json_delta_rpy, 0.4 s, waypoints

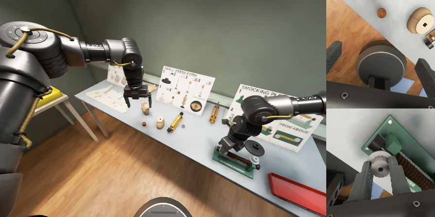R 397 -313 852, 1 0 -100, 43 -91 0, 24. L 584 142 989, 0 0 -100, 0 -100 0, 110. Base. Camera 132 2 1399, 72 1 -69, 2 -100 0

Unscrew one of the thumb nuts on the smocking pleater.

{"right": {"position": {"x": -0.3, "y": -1.5, "z": -0.7}, "rotation": {"roll": 0.0, "pitch": 0.0, "yaw": 48.0}, "grip": 0.00}, "left": {"position": {"x": 0.4, "y": -0.2, "z": -0.1}}, "base": {"forward": 0.4, "left": 0.0, "turn_left": 0.1}}
